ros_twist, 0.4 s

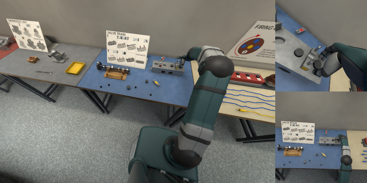R 761 -25 92, -1 0 -100, 100 -6 -1, 45, tips 15 17 124, 22 77 125, 4 76 125. Base. Camera 8 191 680, 52 14 -84, 26 -97 0

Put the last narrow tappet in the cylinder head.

twist: {linear: {x: -0.019, y: 0.023, z: 0.148}, angular: {x: -0.03, y: -0.40, z: 0.02}}
gripper: {position: 0.045}
thumb: {thumb_x: 0.000, thumb_y: 0.000, thumb_z: 0.000}
index: {index_x: 0.000, index_y: 0.000, index_z: 0.000}
middle: {middle_x: 0.000, middle_y: 0.000, middle_z: 0.000}
cmd_vel: {linear: {x: 0.000, y: 0.000}, angular: {z: 0.000}}
